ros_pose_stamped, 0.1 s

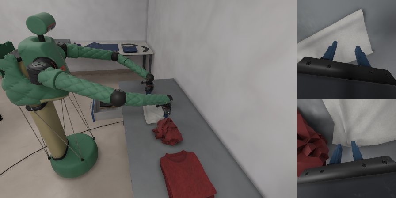R 1006 -284 842, 0 0 -100, 0 100 0, 28. L 912 27 897, 0 0 -100, 70 71 1, 53. Base. Camera 569 -1282 1814, 21 79 -58, 98 -21 5
right_pose: {position: {x: 1.0061, y: -0.2845, z: 0.8424}, orientation: {x: 0.001, y: 1.000, z: 0.002, w: 0.000}}
right_gripper: {position: 0.0282}
left_pose: {position: {x: 0.9121, y: 0.0274, z: 0.8971}, orientation: {x: 0.378, y: 0.926, z: 0.003, w: 0.001}}
left_gripper: {position: 0.0532}
base: {forward: 0.0000, left: 0.0000, turn_left: 0.000}

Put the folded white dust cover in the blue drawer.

right_pose: {position: {x: 1.0072, y: -0.2680, z: 0.8637}, orientation: {x: 0.007, y: 1.000, z: 0.003, w: -0.001}}
right_gripper: {position: 0.0349}
left_pose: {position: {x: 0.9005, y: 0.0058, z: 0.8919}, orientation: {x: 0.325, y: 0.946, z: 0.002, w: -0.001}}
